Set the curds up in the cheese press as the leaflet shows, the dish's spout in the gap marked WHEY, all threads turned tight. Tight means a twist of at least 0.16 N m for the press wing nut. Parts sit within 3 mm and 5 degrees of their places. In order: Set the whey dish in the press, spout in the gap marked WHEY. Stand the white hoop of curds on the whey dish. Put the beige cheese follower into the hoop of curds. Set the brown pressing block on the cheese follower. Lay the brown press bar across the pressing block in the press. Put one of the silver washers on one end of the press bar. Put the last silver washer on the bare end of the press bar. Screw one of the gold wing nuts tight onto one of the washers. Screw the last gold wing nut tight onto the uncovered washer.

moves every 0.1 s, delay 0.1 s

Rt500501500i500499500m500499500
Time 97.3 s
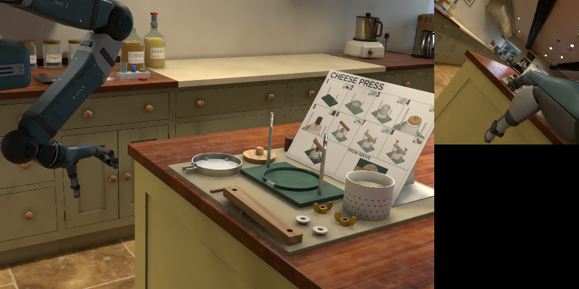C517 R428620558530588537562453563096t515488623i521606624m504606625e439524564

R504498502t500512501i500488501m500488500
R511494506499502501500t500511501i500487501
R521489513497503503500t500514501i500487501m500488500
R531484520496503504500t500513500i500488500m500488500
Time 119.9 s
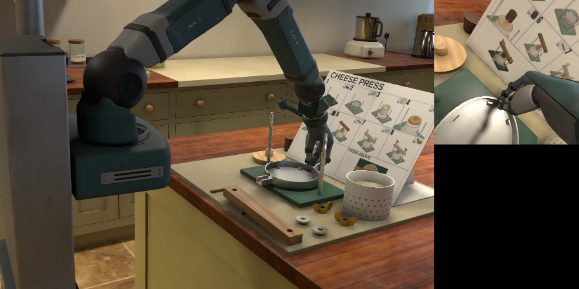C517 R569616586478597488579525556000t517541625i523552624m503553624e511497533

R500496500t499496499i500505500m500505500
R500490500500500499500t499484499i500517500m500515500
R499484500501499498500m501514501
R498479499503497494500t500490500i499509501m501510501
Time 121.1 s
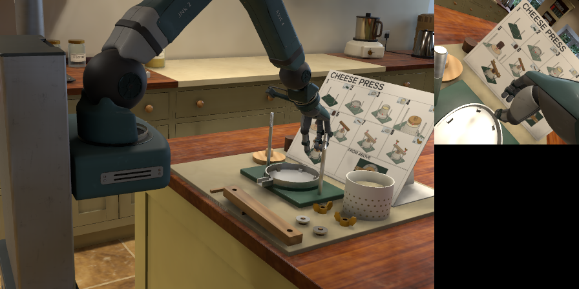C517 R569602586500600500577500564028t515525624i521568625m504569626e503484526

Ri500501500
R500499500t500493501i500510500m500504500
Rt498474501i500530498m500519500
Rt499455494i500547490m500537496
Rt500453486i500549482m500550486
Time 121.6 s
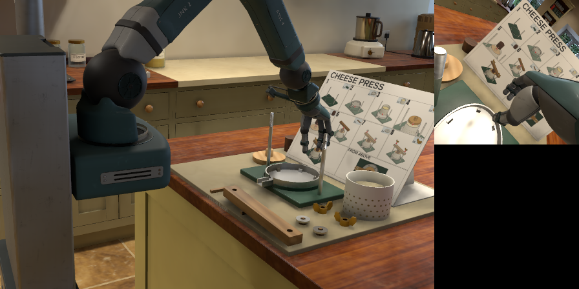C517 R569601586500600500577500564059t514510626i521587625m504580626e503484526

Rt499465484m500543483
Rt500480485i500517489
Rt501491492i500506496m500511493
Rt501496495
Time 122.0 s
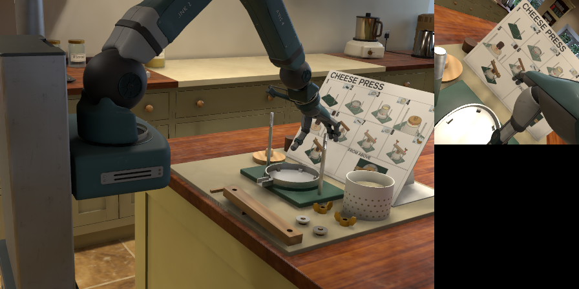C517 R569601586500600500577500564096t514466609i521629608m504628610e503484526

R500499499t501502502i500495504m500495504
R500493497t500504504m500495504
R501485493500501500500i500495504m500495504
R504477483500503500500t500503503i500496503m500497503
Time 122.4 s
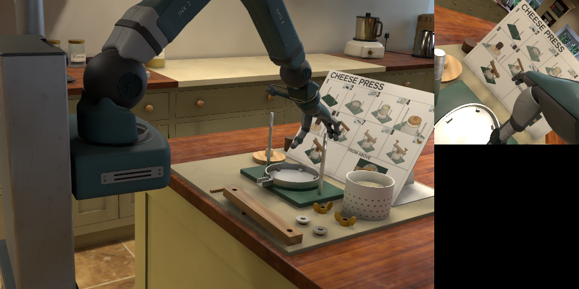C517 R569600585500600500577500564096t515467610i521625611m504625612e502484526

R506474471500505500500t500503502
R508475461500507500500t500501501i500501500m500499500
R510478455500509500500t500503502i500498502m500498501
R512481452500509500500t500500501i500499500m500499500
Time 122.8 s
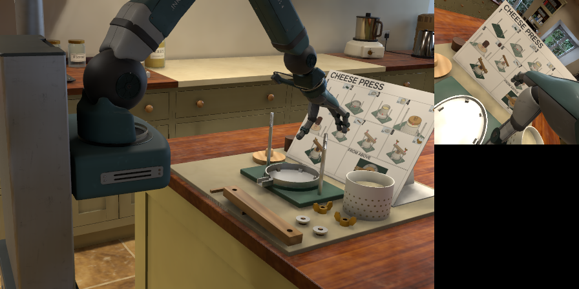C517 R571589573500600500582499557096t515470612i521624612m504623614e498477518

R514484452500509500500t500501501i500497502m500499501
R519491452500510500500t500506503i500495502m500497501
R524500454500510500500t500501500i500501500m500500501
R530512460499509501500t500499499m500501500
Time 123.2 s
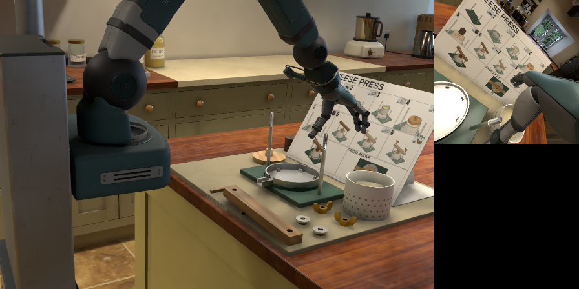C517 R577584554501600501589499545096t515474615i521619615m504621615e496471509

R534521468499508500500m500502499
R533528474500507500500
R528530479500506500500
R518527486
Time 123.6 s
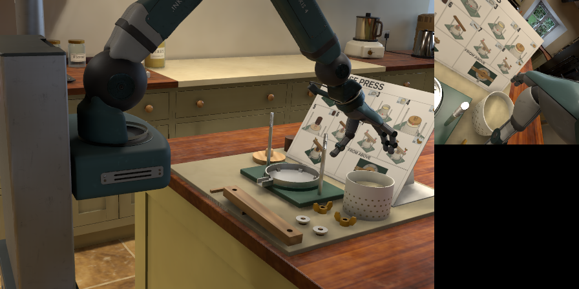C517 R590593542500600500594500534096t515471613i521622614m504623615e505477506

R510521492500501499500
R504511497
hold
hold
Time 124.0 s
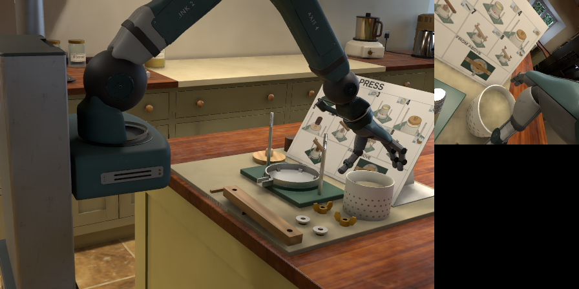C517 R594601539500600500595500533096t515471613i521622614m504623614e512483507

R500500499500500500500
R500501499t500503502i500494504m500495504
R500507499t500509506i500489508m500489508
R500514499t500510506
R500517499t500508505i500494504m500495503
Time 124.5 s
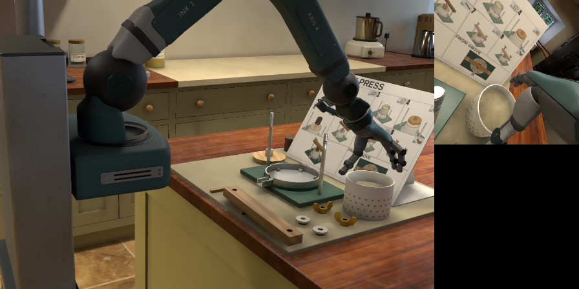C517 R594601539501600500595500533096t515474615i521618617m504618618e512483507

R500516500t501503502i500495502
R500509500t501508502i500489503m500494501
Rt500497498i500499500m500498501
Rt499500500m500501500
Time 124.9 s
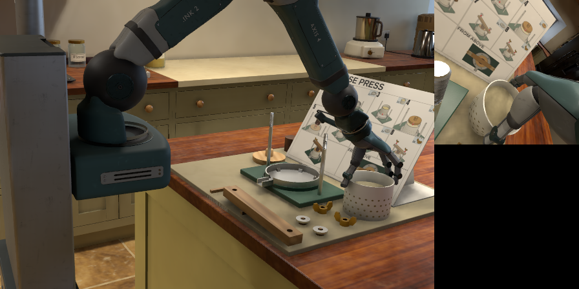C517 R594607539501600500595500533096t515483620i521610622m504612622e515486508

Rt500508503i500496502m500501500
Rt498499501i500492504m500491503
Rt500505503i500491504m500482503
Rt502514503i500489503m500482502
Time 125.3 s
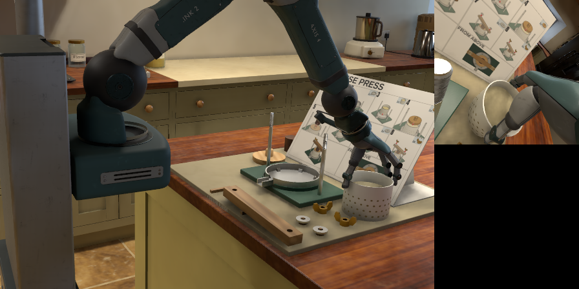C517 R594607538501600500595499533096t515484621i521609623m504609623e515486508

R499502500500501501500t503523504m500480500
Rt503524505i500493502m500480500
Rt500520504i500492502
Rt497518503i500490503
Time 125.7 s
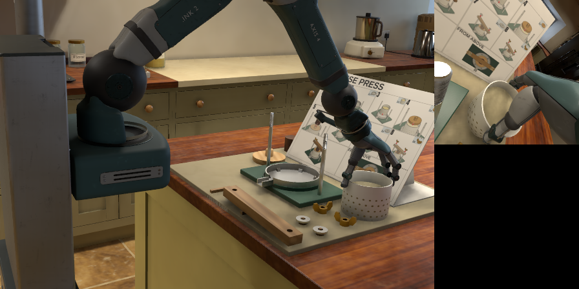C517 R594607538500600500595500532096t518486622i521607623m504604624e515486508

Rt495518503
Rm501479500
hold
hold
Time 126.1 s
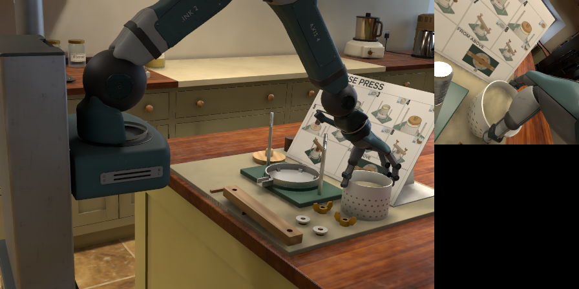C517 R594607539500600500595499532096t517485622i521607623m503603624e515486508

R501498500
R501493500
R501488501
R500482502500499500500
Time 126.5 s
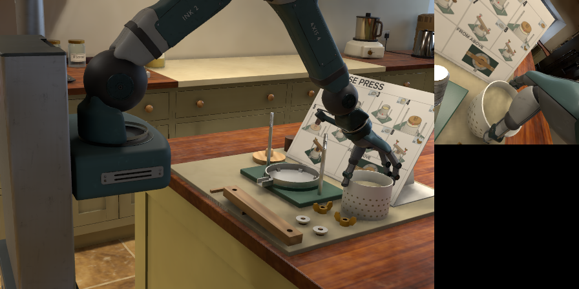C517 R594606538500600500595500532096t517486622i522607623m504604624e515486508

R499472507
R499461515500497500500
R499459527500495500500
R498463539500493500500
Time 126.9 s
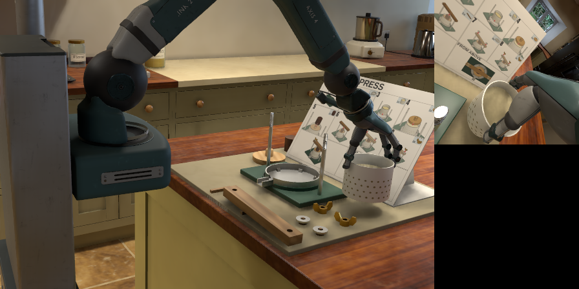C517 R594594543500600500594500535096t517486622i522607623m504604624e510481507

R497472547500492500500
R495478551500491500500
R484485550500491500500
R472489545500491500500
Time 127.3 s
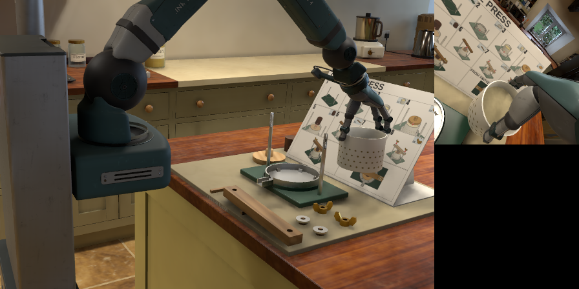C517 R593584562500600500589500546096t517486622i522608623m504605624e505479512

R459494532500491500500
R450499519500492500500
R445505509501493500500
R445509505501493500500
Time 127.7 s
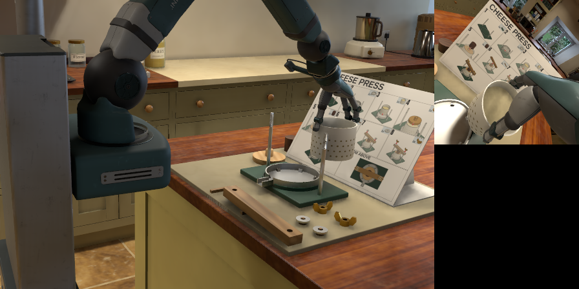C517 R575583573500600500583500556096t517486622i522608623m504605624e498475516

R450516504500494501500
R458522504500494501500
R472524503
R486521501
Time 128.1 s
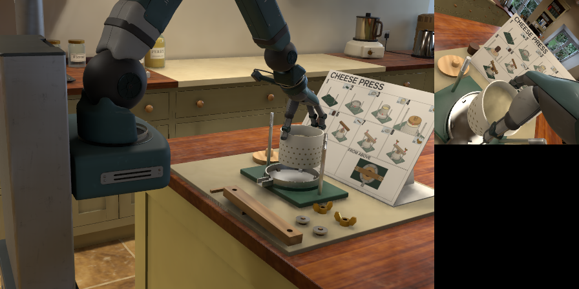C517 R556591575500600500578500563096t517486622i522608623m504605624e491472516

R495512501
hold
R500498500
hold
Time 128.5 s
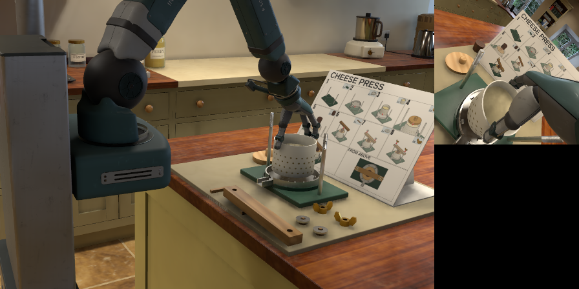C517 R554596575499600500577500563096t517486622i522608623m504605624e493474519

hold
hold
R500504499499499500500
R500510499
R501514499
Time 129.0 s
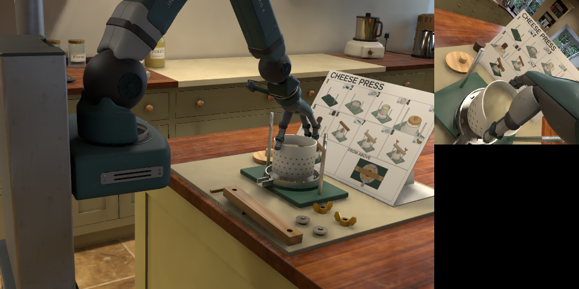C517 R554597575499600499577501564096t517486622i522608623m504605624e493474519

R501512500
R500507500
hold
R499499499
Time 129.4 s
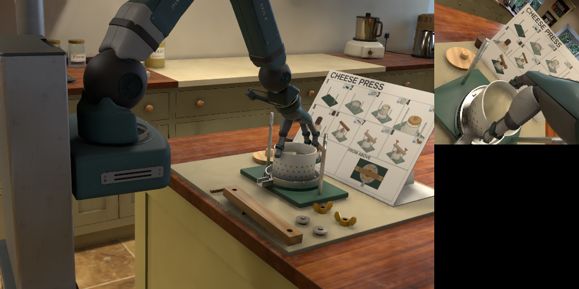C517 R555602575500600499577501564096t517486622i522608623m504605624e496477521

hold
R500501499t497513502i500491503m501483501
Rt499504501i500497501m500494501
Rt500499500i500501499m500501500
R500500500t500497499i500502498m500503500
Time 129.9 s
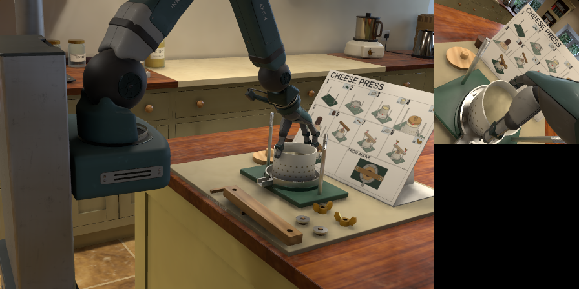C517 R555602575500600499577501564096t517486622i522610622m504607624e496477521

R499497500t500496499i500504497m500504499
R499490500t499490494i499514490m500512493
R500484500501500500500t498491494i499510494m500510494
R500480500t497495496i499503498m501506496
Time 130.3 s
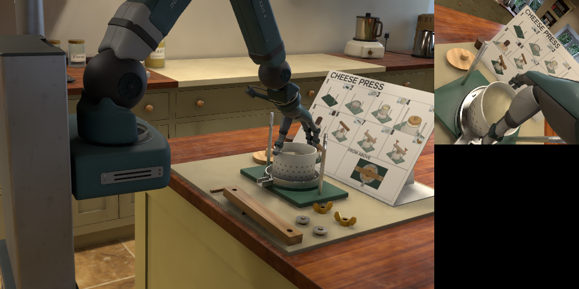C517 R555599575499600499577501564096t516477618i522618616m503615621e495476520

R500481499t499499499i500497503
R500488500500500500500t500502500
R500496500
hold
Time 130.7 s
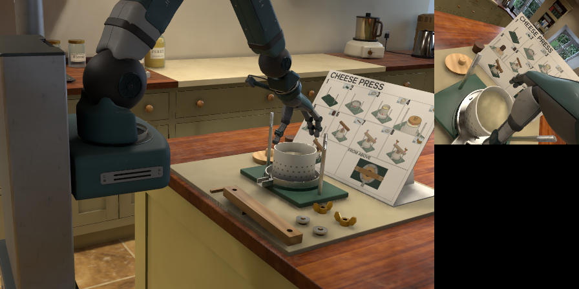C517 R555593575500600500577500564096t515475616i521618617m504618619e492473517

hold
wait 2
R502499508500499500500t500507505i500486507m500488507
R503499518500497500500t500511506
R505501532500496500500i500487506m500488505
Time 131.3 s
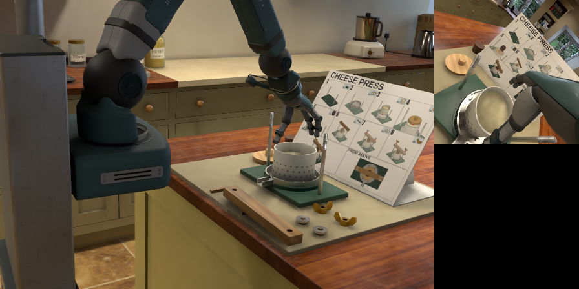C517 R555593576500600500577500564096t515477618i521615619m504616620e492473518

R506502543500495500500t500512504i500489502m500488501
R507502550500494500500t500512503i500490501m500489500
R506503553500493499500i500487500m500487500
R504505553501493499500i500488500m500487500
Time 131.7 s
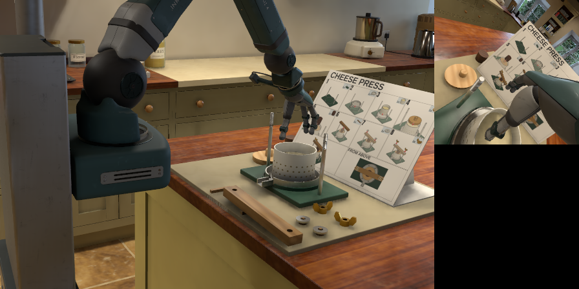C517 R558593592499600500572501570091t515492624i521597625m504599625e495478526

R499509552501494500500t500507500i500488500m500488500
R489517547501493500500t500510499i500488500m500488500
R479525540500492499500t500510499i500495500m500489500
R472530530500493499500t500510500i500495500m500495500
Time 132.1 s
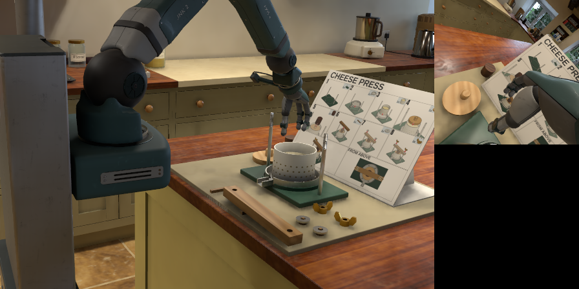C517 R557597613500600499565501576065t515502625i521582625m505584625e498488537

R470530521501494500500t500511500i500497500m500496500
R475524514501495500500i500492499
R481518509t500503500i500498500
R490509505500498500500t500504500i500497500m500498500
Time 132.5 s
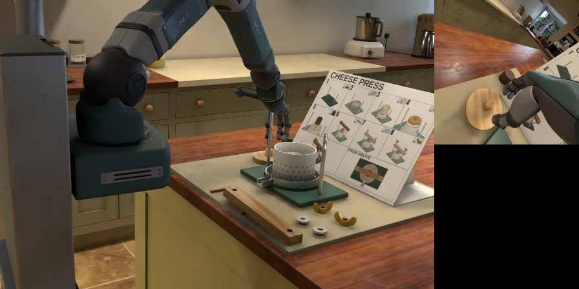C517 R547609622500600500557500582046t515515624i521576625m505577625e496495545

Rt501516498i500492499m500494499
Rt500502500i500502500m499500500
hold
hold
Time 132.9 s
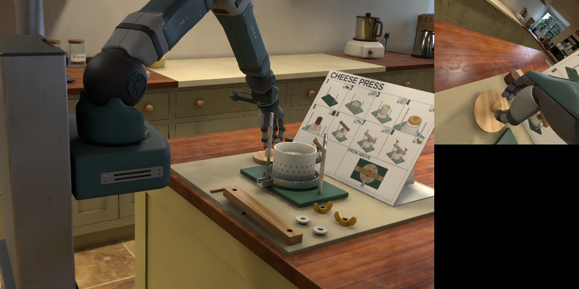C517 R544612624500600499556500583032t516525624i521570625m504573625e496497546

hold
R499507501t500504500i500496500m500496500
R498514501501500500500
R498518501t500505500i500495500m500495500
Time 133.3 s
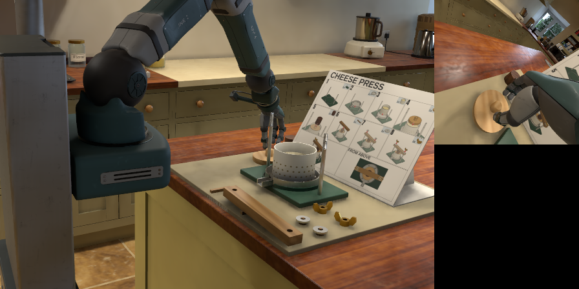C517 R544612624500600500556500583041t515519624i521575625m504575625e496497546

R499516500t500504500i500496500m500496500
R500509499t500504500i500496500m500496500
Rt500504500i500496500m500496500
Rt500504500i500496500m500496500
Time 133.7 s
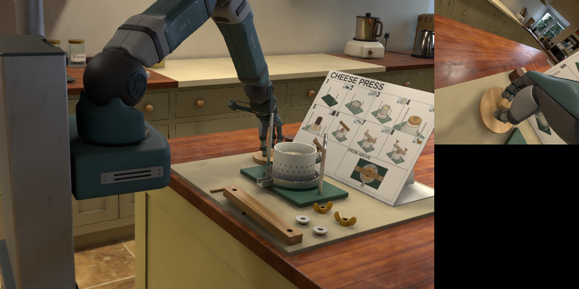C517 R543618624500600500556500583030t515524624i521569625m504569625e497501549

Rt500504500i500496500m500496500
Rt500504500i500496500m500496500
Rt500504500i500496500m500496500
Rt500504500i500495500m500495500
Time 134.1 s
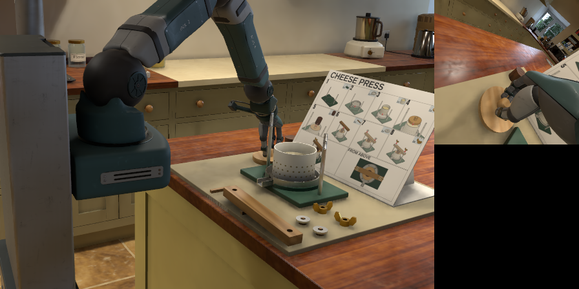C517 R543618624500600500556500583021t515529625i521565625m504564625e497501548

Rt500501500i500499500m501500500
Rt500507498i500497499m501499499
Rt501513496i500494497m500498498
R501495500t501515495i499491497m500496498
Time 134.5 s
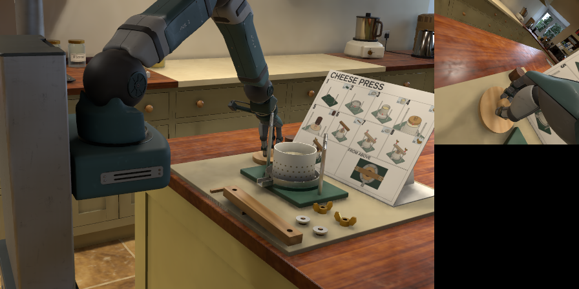C517 R543618624500600500556500583019t515530625i521563626m504563625e497501548

R502487499500501500500m500495498
R507475494500502500500m500494498
R513464488500503500500i500491497
R520457483500505500500
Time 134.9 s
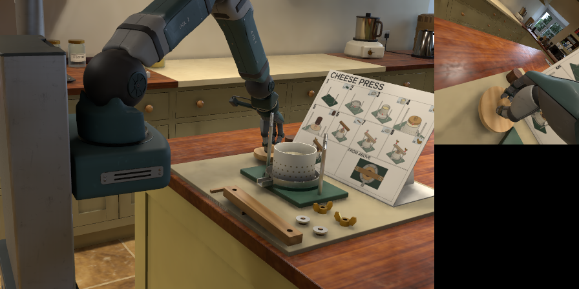C517 R545614623500600500557500582016t516532624i521563625m504563625e496498546

R524455479500506500500
R526456476500506500500
R527458474500506500500
R522463467500507500500
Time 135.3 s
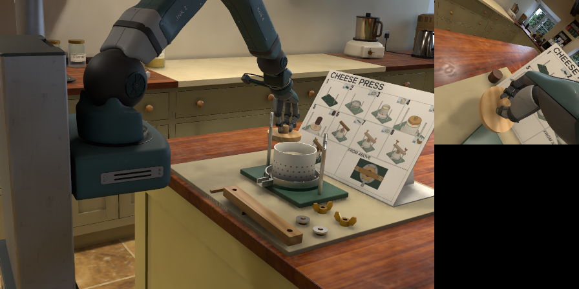C517 R554596615500600501563499578016t516532624i522562625m503563625e496487537

R515471458500507500500
R505482450499507500500
R495494446499506500500
R489504447499506500500
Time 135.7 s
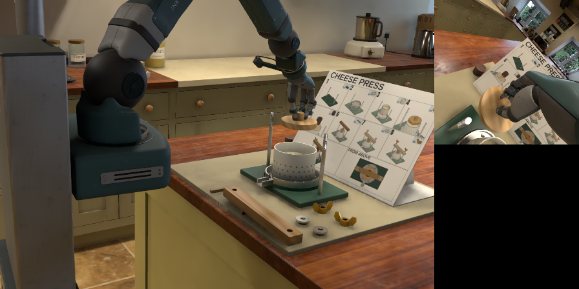C517 R560583599500600501570499571016t516532624i522562625m503563625e493477525

R487509449500506500500
R489512458499505500500
R492514471499503500500
R497512485
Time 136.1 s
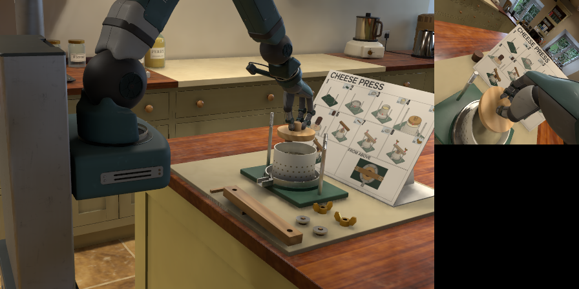C517 R554586579501600501576499565016t516532624i522562625m503563625e489471516

R499507494
hold
hold
hold
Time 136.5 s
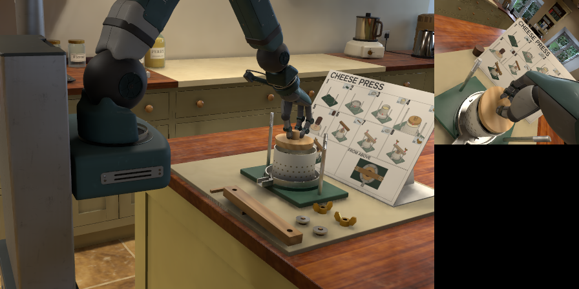C517 R553590575501600501576499565016t516532624i522562625m503563625e489471516

hold
R502505500
R503511500500499498500
R503515500
